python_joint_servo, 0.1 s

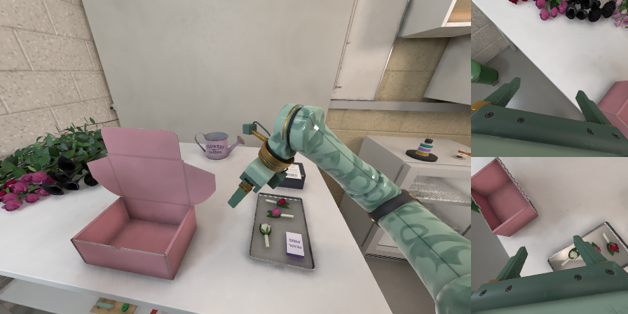R joints 72 48 -35 126 122 -128 -103, 475 -203 1088, 42 27 -87, 53 -85 0, 92. L joints 83 58 -47 83 102 -108 51, 618 436 1085, 50 -1 -87, -1 -100 0, 110. Torso joints 293. Base. Head -24 27. Camera 168 -38 1359, 81 -37 -45, -41 -91 0
right.servo_j([1.249, 0.843, -0.609, 2.203, 2.129, -2.240, -1.803])
right.gripper.move(0.092)
left.servo_j([1.448, 1.010, -0.825, 1.453, 1.783, -1.877, 0.888])
left.gripper.move(0.110)
torso.move(0.293)
base.move(0.000, 0.000, 0.000)
head.move(-0.427, 0.467)

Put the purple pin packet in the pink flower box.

right.servo_j([1.139, 0.926, -0.526, 2.243, 2.173, -2.223, -1.925])
left.servo_j([1.447, 1.010, -0.825, 1.453, 1.782, -1.876, 0.888])
